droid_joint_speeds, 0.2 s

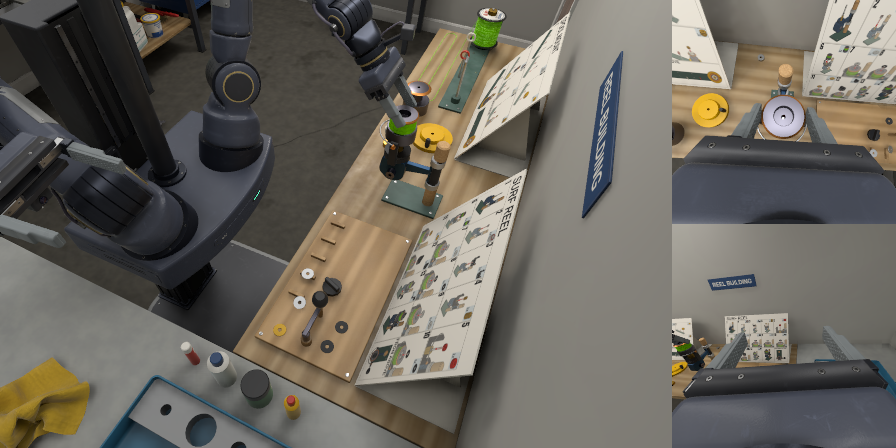R joints 15 -73 -20 136 32 46 114, 215 -309 413, 99 13 -7, 13 -99 -2, 110. L joints 46 -2 49 120 144 -27 23, 464 246 243, 62 -1 -78, -2 -100 0, 63. Torso joints 493. Base. Camera 624 -494 802, -24 57 -79, 91 41 2

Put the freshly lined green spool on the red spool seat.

[0.00, 0.00, 0.00, 0.00, 0.00, 0.00, 0.00, 0.00, 0.03, 0.21, 0.02, 0.17, -0.66, 0.19, 0.58, 0.50, 0.000, 0.000, 0.000, 0.00]
